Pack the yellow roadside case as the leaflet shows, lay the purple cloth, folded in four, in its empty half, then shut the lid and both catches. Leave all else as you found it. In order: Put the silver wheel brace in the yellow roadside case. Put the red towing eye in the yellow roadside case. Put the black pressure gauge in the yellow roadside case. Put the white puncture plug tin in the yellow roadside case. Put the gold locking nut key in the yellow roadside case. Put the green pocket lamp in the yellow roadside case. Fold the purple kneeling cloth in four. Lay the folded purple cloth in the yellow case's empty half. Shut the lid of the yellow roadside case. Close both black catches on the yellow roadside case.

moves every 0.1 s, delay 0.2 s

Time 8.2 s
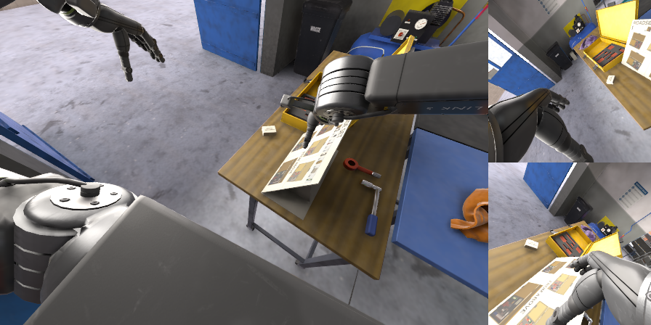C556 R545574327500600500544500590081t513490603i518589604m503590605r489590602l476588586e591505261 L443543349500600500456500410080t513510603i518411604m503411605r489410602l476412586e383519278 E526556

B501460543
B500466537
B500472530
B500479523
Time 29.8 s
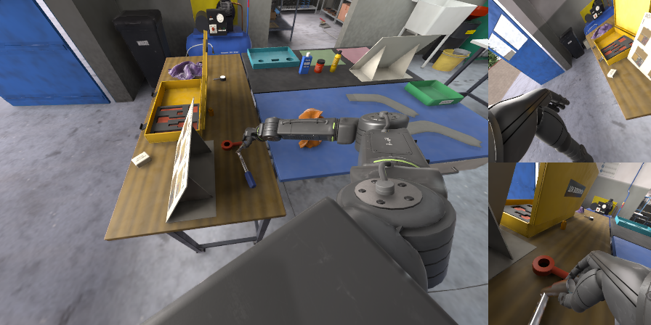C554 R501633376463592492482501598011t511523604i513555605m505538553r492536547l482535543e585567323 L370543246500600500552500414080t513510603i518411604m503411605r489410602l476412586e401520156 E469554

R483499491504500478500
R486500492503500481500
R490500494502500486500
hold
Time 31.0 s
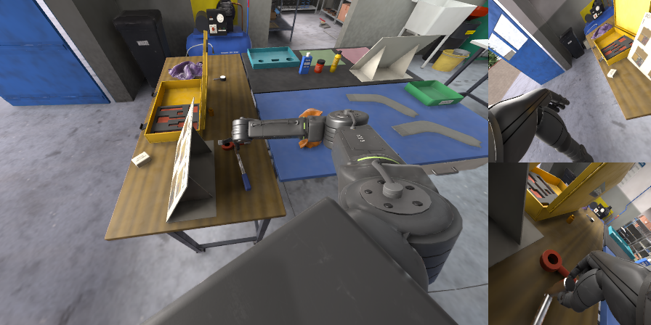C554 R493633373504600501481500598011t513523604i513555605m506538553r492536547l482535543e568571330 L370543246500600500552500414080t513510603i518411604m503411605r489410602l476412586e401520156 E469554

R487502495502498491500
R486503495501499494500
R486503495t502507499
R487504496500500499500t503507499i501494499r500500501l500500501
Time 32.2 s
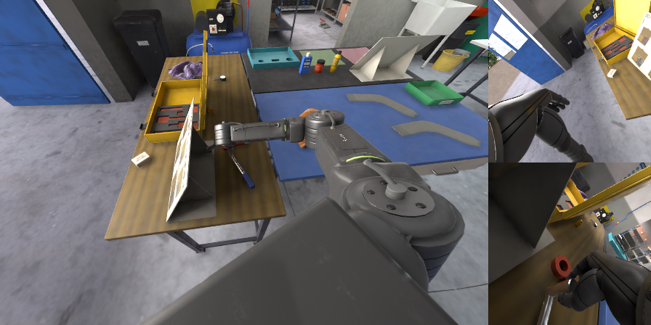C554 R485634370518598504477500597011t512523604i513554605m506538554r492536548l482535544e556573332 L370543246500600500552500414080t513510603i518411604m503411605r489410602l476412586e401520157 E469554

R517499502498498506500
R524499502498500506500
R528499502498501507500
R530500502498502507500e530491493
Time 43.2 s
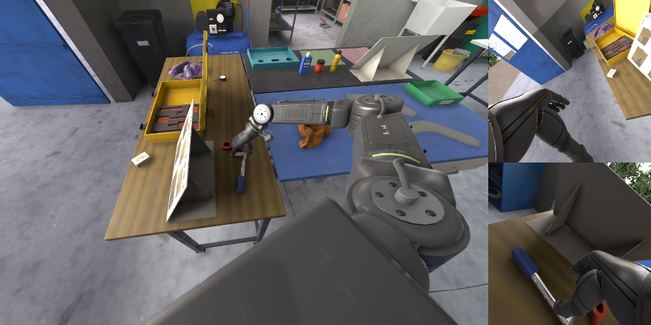C554 R500627353505600493402503482030t512510604i513569605m505537562r492534555l482533550e580559327 L370543246500600500552500414080t513510603i518411604m503411605r489410602l476412586e401520156 E469554

hold
hold
hold
hold
Rt500497501i500503501m500500504r500499501
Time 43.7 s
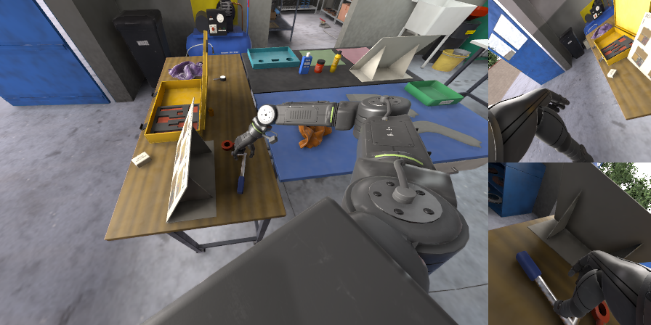C554 R501627352502600491402500481030t512510604i513569605m505537562r492534555l482533550e582559326 L370543246500600500552500414080t513510603i518411604m503411605r489410602l476412586e401520156 E469554

Rt500491501i501509501m499501517r500496510l500499503
Rt500485500i503514500m499519535r498509534l500501522
Rt500483499i504513499m499546537r496534545l497520539
Ri502511498m499544523r497555533l492549533
Ri502506499r499541513l494552513
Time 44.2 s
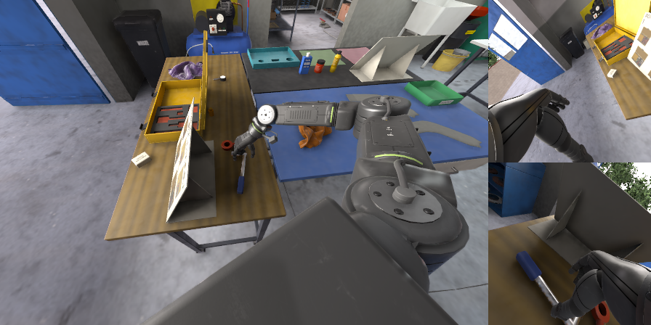C554 R501627352502600491402500481045t512502605i514578606m504539582r492531570l483530557e582559326 L370543246500600500552500414080t513510603i518411604m503411605r489410602l476412586e401520156 E469554

Rm500515500r502522500l496533497
Rr501511498l500513495
Rl501505497
R501500499t500506501i500497501m500497500r500499499l501498501
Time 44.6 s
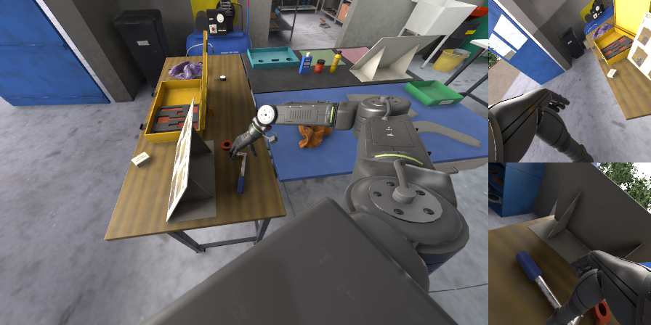C554 R501627352502600491402500481081t512490603i517589604m503584606r489583604l476583588e582559326 L370543246500600500552500414080t513510603i518411604m503411605r489410602l476412586e401520156 E469554

R500504497500503500500t500512501i500492501m500490500r500491500l501492504
R499508493500506500500t500515501i500488501m500489500r500489500l500490505
R498514488500510500500t500512500i500488500m500489500r500489500l500489503
R497518485500513500500t500511500i500489500m500488500r500489500l500489501
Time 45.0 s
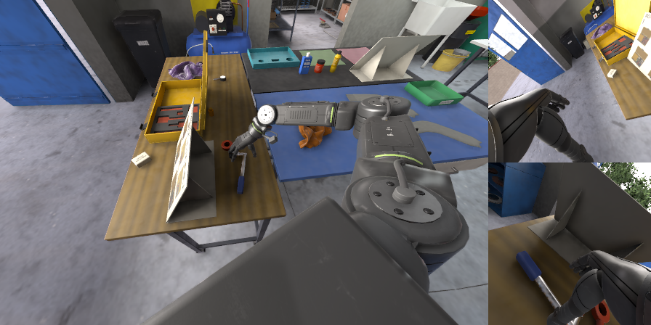C554 R501627351502600491402500481076t512496604i517585605m504584606r490584602l477583589e582559326 L370543246500600500552500414080t513510603i518411604m503411605r489410602l476412586e401520156 E469554

R497518485500513500500t500513500i500489500m500488500r500489500l500489500
R498515487500510501500t500507500i500489500m500488500r500488500l500495500
R499509491500506501500t500504500i500490500m500495500r500493500l500494500
Rt500503500i500495500m500494500r500495500
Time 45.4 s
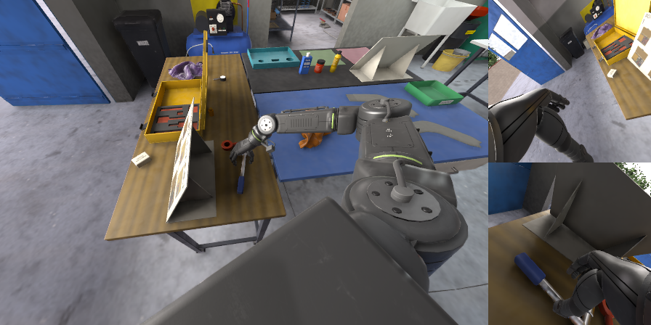C554 R500633348501600491400501494045t512512605i517570606m504569606r490570602l477567592e584560325 L370543246500600500552500414080t513510603i518411604m503411605r489410602l476412586e401520156 E469554

R500501498t500503500i500497500r500497500l500497500
Ri500497499m500498499
Rt501507499i500495499m500498499
Rt500501500i501500500m499500500
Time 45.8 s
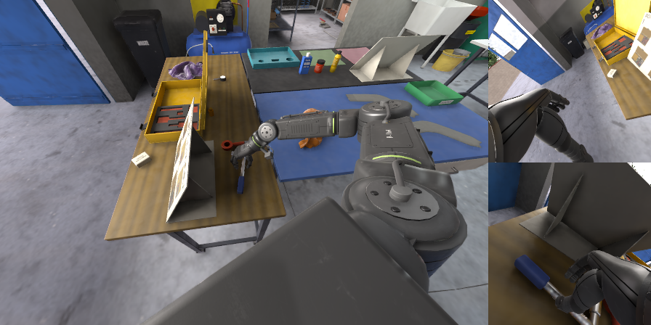C554 R500635346500600491400500499031t512517605i517561606m504561606r490562602l477562592e584561325 L370543246500600500552500414080t513510603i518411604m503411605r489410602l476412586e401520156 E469554

R501503500i500502501
R501508500
R500516500i500501500e494504503
R500522500m501500500
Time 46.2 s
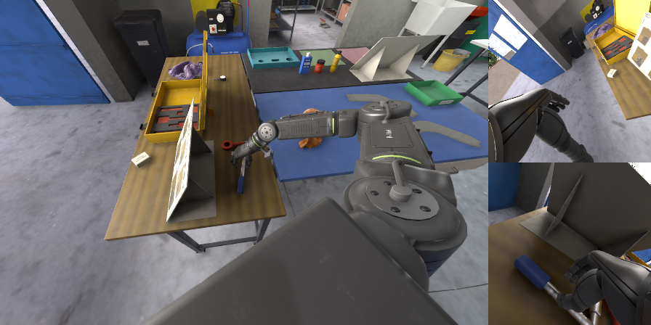C554 R500635346500600491400500499027t513520605i518559605m503560605r490561602l477562592e584561325 L370543246500600500552500414080t513510603i518411604m503411605r489410602l476412586e401520156 E469554

R500524500501501500500
R501523499
R501517499
R501510499500500500500
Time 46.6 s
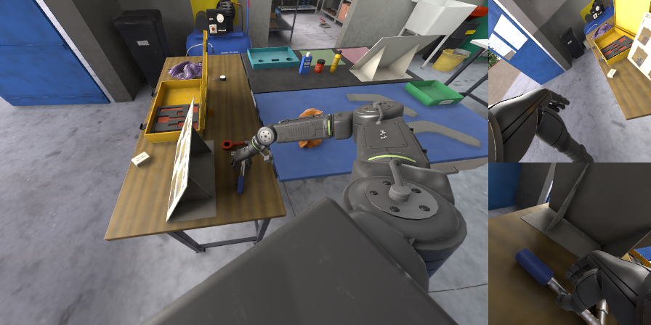C554 R499641346500600491400500499029t513519605i518560605m504560605r490561602l477562592e582563326 L370543246500600500552500414080t513510603i518411604m503411605r489410602l476412586e401520156 E469554

hold
hold
Rt500506500i500495500m500495500r500494500l500495500
hold
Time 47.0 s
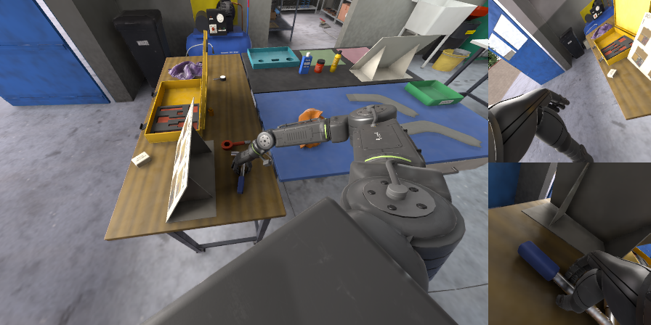C554 R499646346500600491400500500028t513519605i518560605m504560605r490561602l477562592e581565326 L370543246500600500552500414080t513510603i518411604m503411605r489410602l476412586e401520156 E469554

Rt500506500i500495500m500495500r500494500l500495500
Rt500505500i500495500m500495500r500494500l500495500
Rt500505500i500495500m499495500r500494500l500495500
Rt500505500i500494500m499495500r500494500l500495500
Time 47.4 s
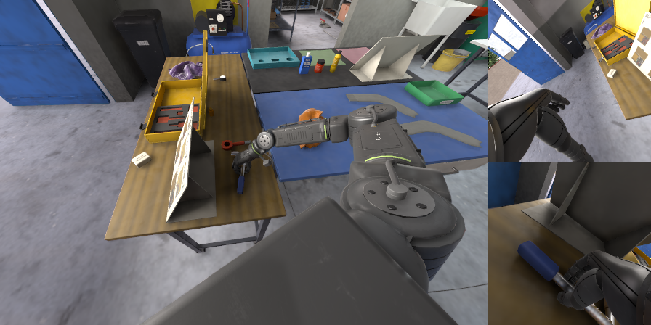C554 R500646346500600491400500500018t513524605i518555605m504555605r490555602l477557592e581565326 L370543246500600500552500414080t513510603i518411604m503411605r489410602l476412586e401520156 E469554

Rt500501500m500495500r500494500l500495500
Ri500500499m500495500r500494499l500495500
Rt500506499i500496499m501500500r500498499l501495500
Rt501513496i499494498m500500499r500498499
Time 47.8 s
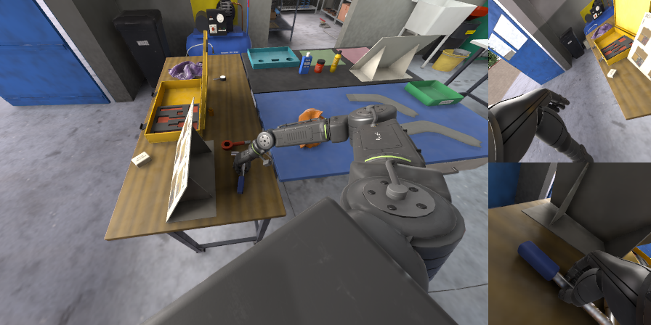C554 R499646346500600491400500500011t513527605i518551606m503550605r489548603l476550592e581565326 L370543246500600500552500414080t513510603i518411604m503411605r489410602l476412586e401520156 E469554

Rt501518494i499492498m500500499
Ri499492497m500498499
Rm500497499r501497499
hold
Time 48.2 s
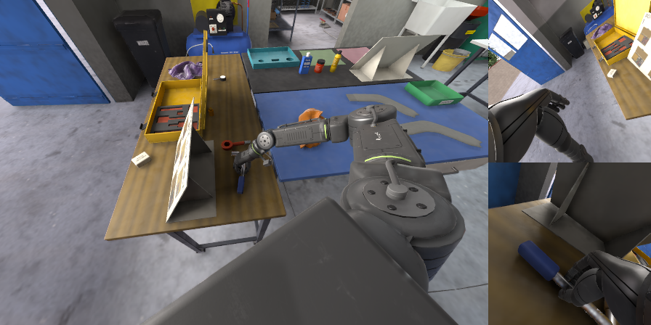C554 R500646346500600491400500500009t513529605i517550606m503549605r489547603l477546592e581565326 L370543246500600500552500414080t513510603i518411604m503411605r489410602l476412586e401520156 E469554

hold
R500494499
R500489499
R500482500
R500477500
R500476499
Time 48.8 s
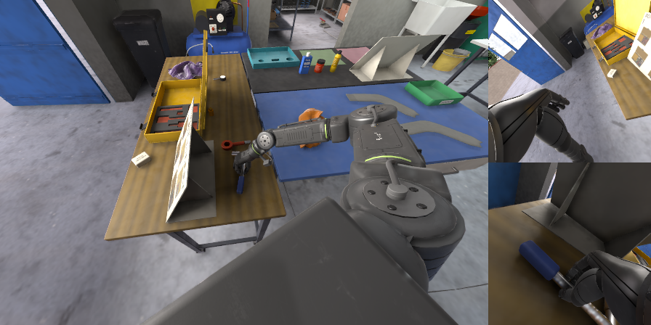C554 R500645345500600491400500500009t513529605i517550606m503549605r490547603l477546592e581564325 L370543246500600500552500414080t513510603i518411604m503411605r489410602l476412586e401520156 E469554

R500475499t500514495i500489496r500496498
R500481499
hold
hold
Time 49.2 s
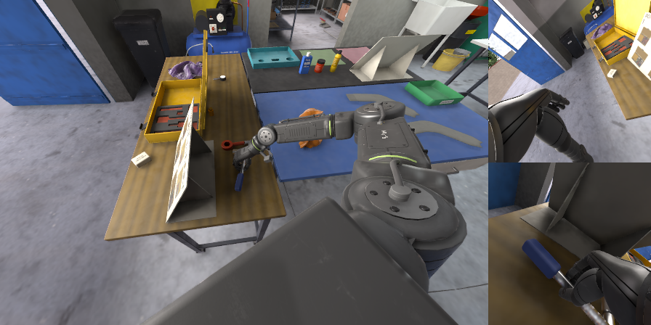C554 R500639346500600491400500500008t513530605i517552606m503550605r489548603l477546592e583562325 L370543246500600500552500414080t513510603i518411604m503411605r489410602l476412586e401520156 E469554

R500495499
hold
hold
R500488498501499500500
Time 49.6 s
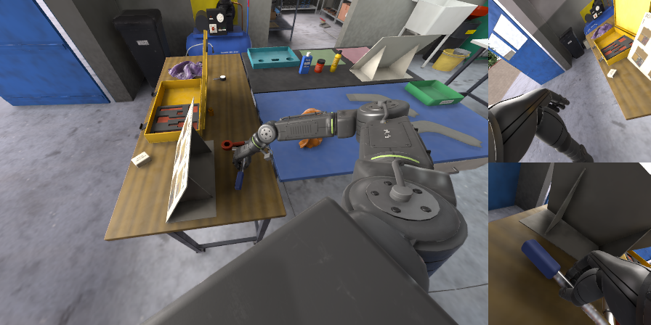C554 R500637346501600491400501500008t513530605i518551606m503550605r489547603l477546592e584561325 L370543246500600500552500414080t513510603i518411604m503411605r489410602l476412586e401520156 E469554

R499478497t499513496
R497462496502498501500
R496449494502496501500
R495438493502495501500e508479498
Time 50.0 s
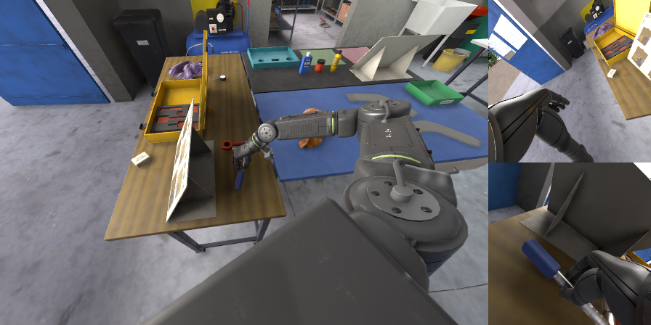C554 R499634345501600491400501499009t513529605i518551606m503550605r489547603l477546592e584560325 L370543246500600500552500414080t513510603i518411604m503411605r489410602l476412586e401520156 E469554

R495432492502495500500e507479498
R495428492502495500500e505478499
R495427492502495500500e504480499
R495427492502495501500e501479501
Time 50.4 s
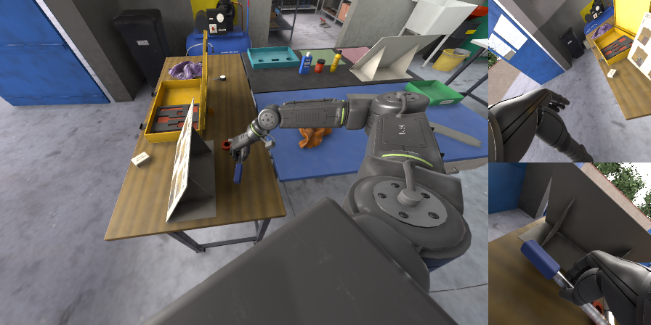C554 R498617344500600494400500495009t513529605i518551606m503550605r489547603l477546592e587554324 L370543246500600500552500414080t513510603i518411604m503411605r489410602l476412586e401520156 E469554

R495427492502495501500
R495427491502494500500
R495428492502495500500
R495430492502495500500
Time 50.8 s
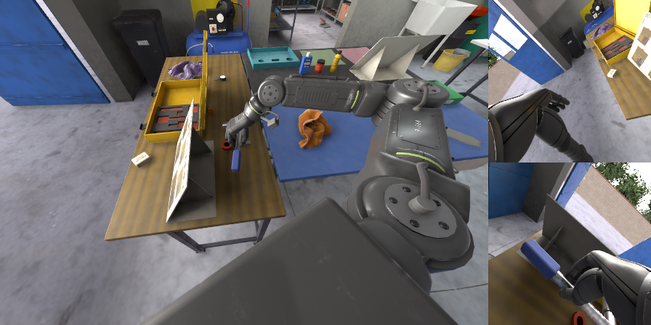C554 R496595342501600496401500489009t513529605i518551606m503550605r489547603l477546592e588548323 L370543246500600500552500414080t513510603i518411604m503411605r489410602l476412586e401520156 E469554

R495434492502495501500t498514495i500490497
R496445493502496501500
R497459495
R499475496501498500500
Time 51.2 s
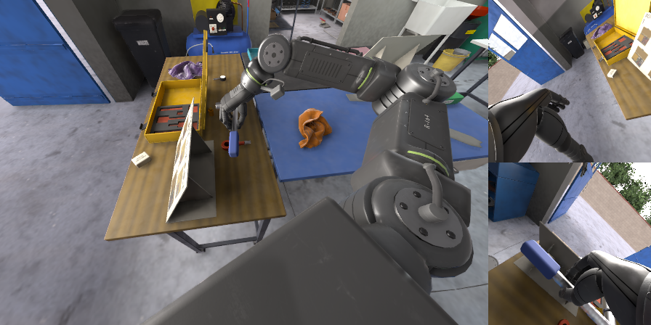C554 R494573340501600499401501484009t513529605i518551606m503550605r489547603l477546592e586542325 L370543246500600500552500414080t513510603i518411604m503411605r489410602l476412586e401520156 E469554

hold
hold
hold
R501497499
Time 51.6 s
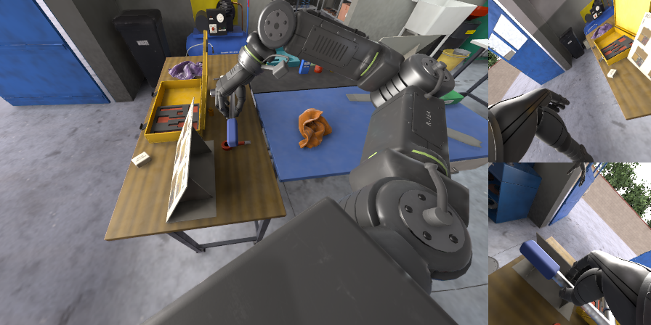C554 R493563339501600500402501481009t513529605i519551606m503550605r489548603l477546592e584540326 L370543246500600500552500414080t513510603i518411604m503411605r489410602l476412586e401520156 E469554

hold
B500501500
B501506499
B503512498
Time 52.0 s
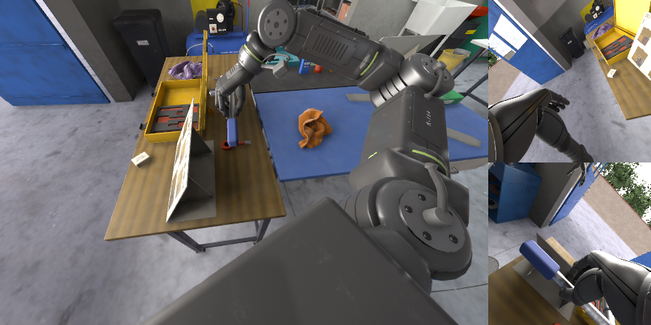C554 R493563339501600500402501481009t513529605i519551606m503550605r489548603l477546592e584540326 L370543246500600500552500414080t513510603i518411604m503411605r489410602l476412586e401520156 E469554

B505519498
B507525497
B509531496
R498497498 B510536495
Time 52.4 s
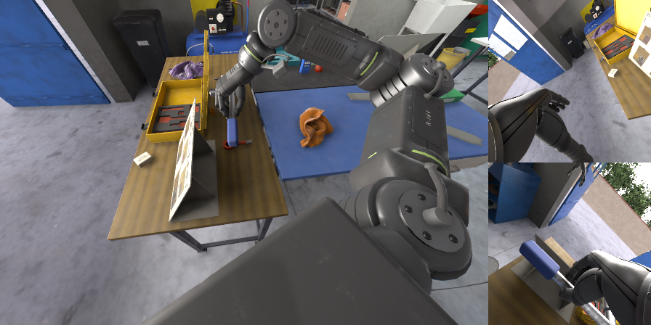C554 R493563339500600500402500481009t513529605i519551606m503550605r489548603l477546592e582540326 L370543246500600500552500414080t513510603i518411604m503411605r489410602l476412586e400520156 E469554

B511542495
B512547494
B514552493
B515556493
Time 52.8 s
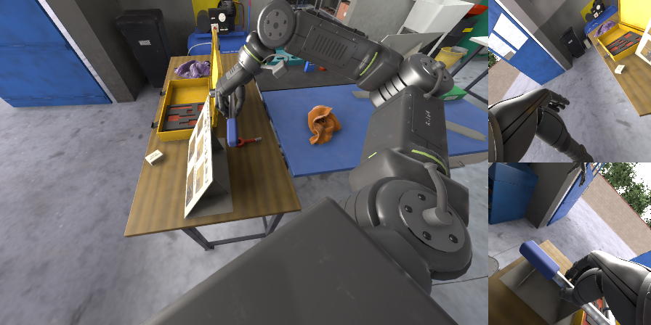C554 R493564339501600500402501481009t513529605i519551606m503550605r489548603l477546592e583540326 L370543246500600500552500414080t513510603i518411604m503411605r489410602l476412586e400520156 E469554

B516559493
B517562492
R500496498500500501500 B518565491
B518568491
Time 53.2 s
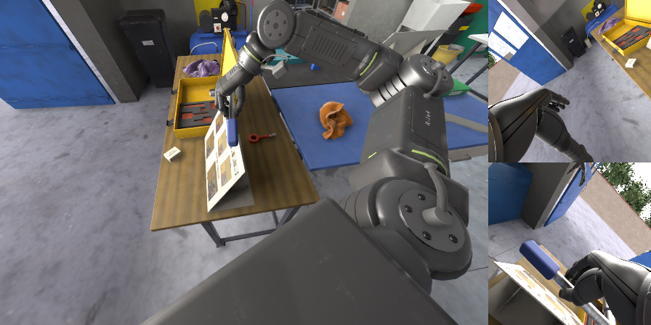C554 R493564339501600500402501481009t513529605i519551606m503550605r489548603l477546592e583540326 L370543246500600500552500414080t513510603i518411604m503411605r489410602l476412586e401520156 E469554

B518569491
R500496497 B519570491
B519570491
Rm500496498r501495498 B519570491
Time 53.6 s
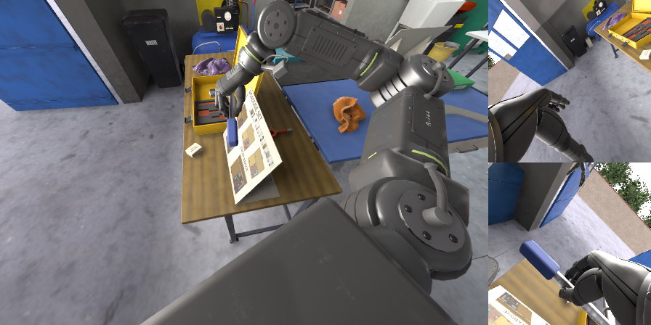C554 R493564339500600500402500481009t513529605i519551606m503550605r489548603l477546592e584540326 L370543246500600500552500414080t513510603i518411604m503411605r489410602l476412586e401520156 E469554

B519569491
B518568491
B517565492
B517563492
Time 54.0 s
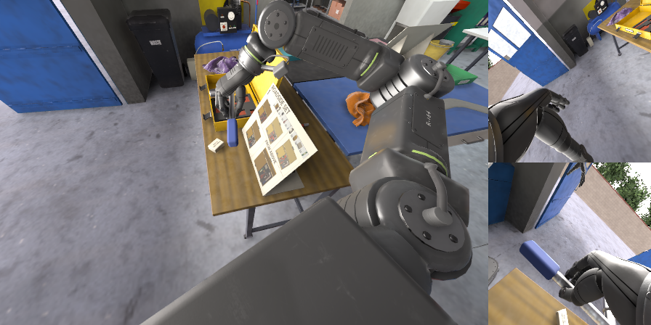C554 R493564339500600500402500481009t513529605i519551606m503549605r489547603l477546592e584540326 L370543246500600500552500414080t513510603i518411604m503411605r489410602l476412586e401520156 E469554

B517560492
B515556493
B514552494
B513548494
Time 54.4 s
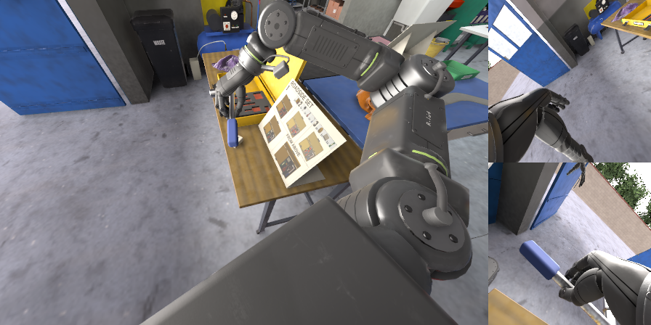C554 R493563339500600500402500481009t513529605i519551606m503549605r489547603l477546592e584540326 L371543246500600500552500414080t513510603i518411604m503411605r489410602l476412586e401520156 E469554

B511543494
B509537495
B508531496
B507525497
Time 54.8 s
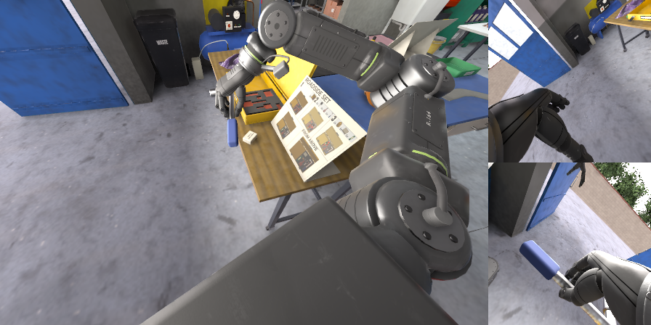C554 R493564339500600500402500481009t513529605i519551606m503549605r489547603l477546592e585540326 L371544246500600500552500414080t513510603i518411604m503411605r489410602l476412586e402520156 E469554

B505519497
B504513498
B502507499
B503502500
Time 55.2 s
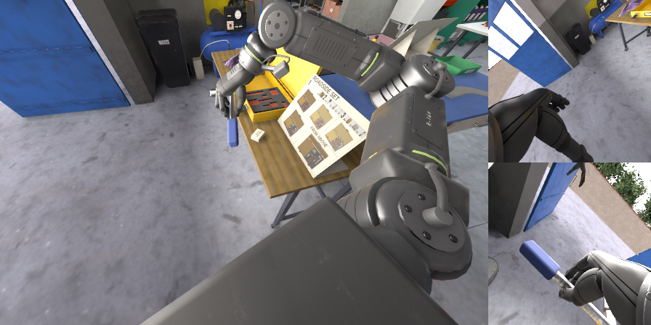C554 R494563339500600500402500481009t513529605i519551606m503549605r489547603l477546592e585540326 L371543246500600500552500414080t513510603i518411604m503411605r489410602l476412586e402520156 E469554

B509501499
B518502498
B527503496
B535504495
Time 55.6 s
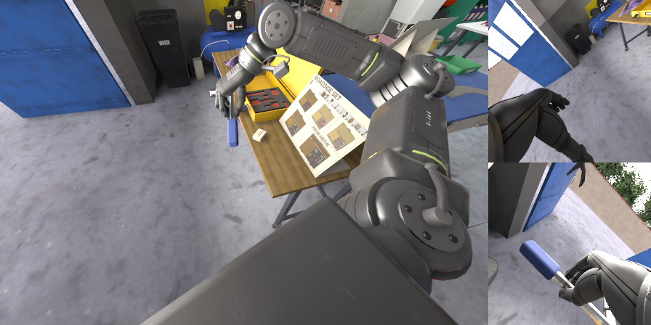C554 R493563339500600500402500481009t513529605i519551606m503549605r489547603l477546592e584540327 L370543246500600500552500414080t513510603i518411604m503411605r489410602l476412586e401520157 E469554

B543505494
Rt498513496m501496498l500499500 B549505493
B553505493
B557506492
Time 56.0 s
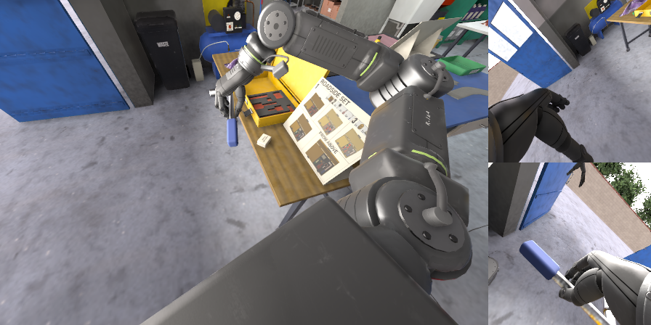C554 R493564339500600500402500481009t513529605i519551606m503549605r489547603l477546592e584540327 L370543246500600500552500414080t513510603i518411604m503411605r489410602l476412586e401520157 E469554

B560507492
B561507492
B560506492
B558506492
